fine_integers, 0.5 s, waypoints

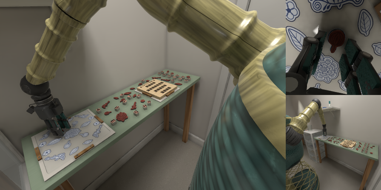R 774 144 35, -4 -2 -100, 57 -82 -1, 36. Base. Camera 158 164 453, 64 -58 -51, -70 -71 -8
77407,14436,3537,29926,9321,-665,3559,0,0,0

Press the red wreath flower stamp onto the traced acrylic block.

77321,14399,4923,29875,9453,-689,3537,3,0,3
